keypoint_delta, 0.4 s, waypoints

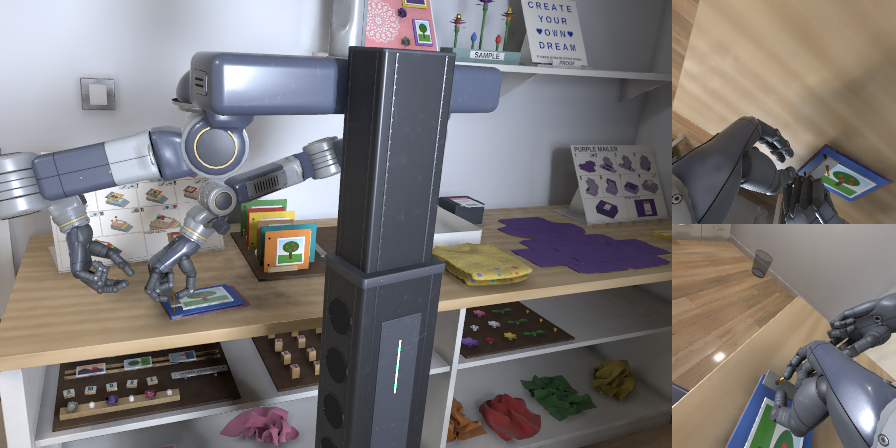R -310 527 1054, 6 100 -6, -85 2 -52, 9, tips 18 30 107, 18 62 108, 6 44 65, -10 42 58, -22 41 53. L -412 483 1066, 89 44 5, 42 -87 27, 11, tips 15 -34 125, 23 -60 125, 6 -60 125, -10 -40 66, -21 -40 59. Base. Camera 556, 2 30 95, 100 -6 0

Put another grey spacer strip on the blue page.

R500514498491501499506501508t499502498i501495498m500500500r500500500l500500500 L500500500502496501498504499t500500500i500500500m500500500r500500500l500500499 B500500500
